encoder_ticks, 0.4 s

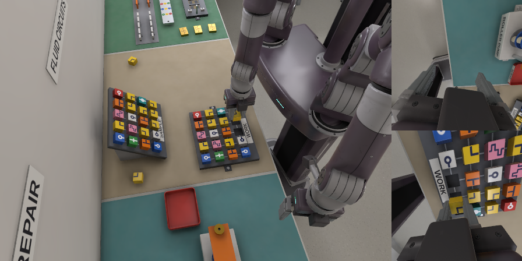R joints -43 16 35 121 0 8 -37, 252 -11 62, 0 0 -100, 98 -17 0, 29. L joints 46 11 14 124 0 31 19, 266 400 167, -1 -1 -100, 91 -42 0, 94. Torso joints 751. Base. Camera 572 498 868, -17 -52 -84, -94 34 -2
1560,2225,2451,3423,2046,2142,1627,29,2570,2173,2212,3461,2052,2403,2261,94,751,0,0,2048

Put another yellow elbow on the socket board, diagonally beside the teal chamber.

1558,2263,2472,3400,2046,2105,1631,0,2570,2173,2212,3460,2052,2403,2260,94,751,0,0,2048
